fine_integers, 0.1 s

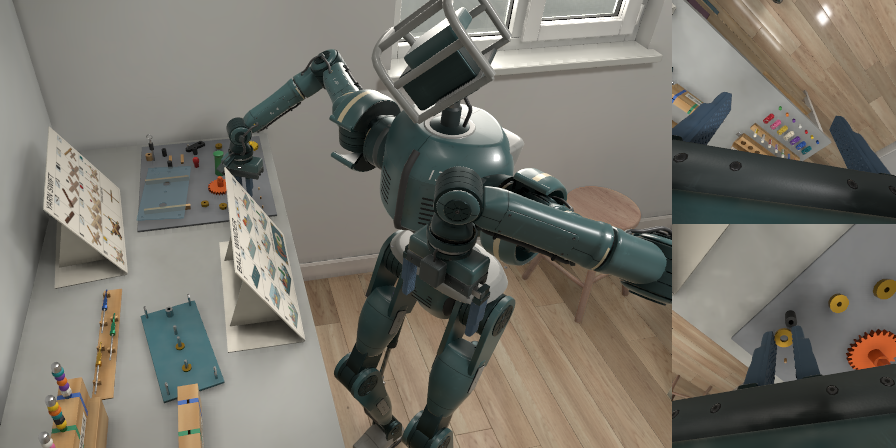R 113 -625 859, 0 0 -100, 51 -86 0, 19. L 358 260 1247, 0 0 -100, -4 100 0, 110. Base. Camera 926 625 1932, -54 -56 -63, -73 68 2
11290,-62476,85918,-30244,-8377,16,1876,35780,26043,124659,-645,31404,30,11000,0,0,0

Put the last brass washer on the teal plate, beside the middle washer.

16457,-64410,86718,-30246,-8374,13,86,35806,25990,124697,-635,31405,37,11000,3,-3,0
